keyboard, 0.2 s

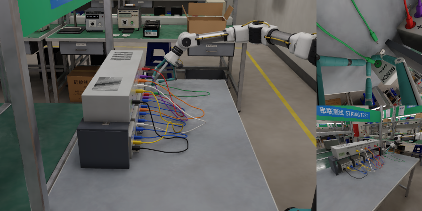R -23 643 1787, -57 82 -8, -81 -58 -11, 12, tips 0 -16 168, 13 5 199, -7 2 196. Base. Camera 1460, 0 40 92, 100 0 0

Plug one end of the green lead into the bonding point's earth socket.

> a5 x12
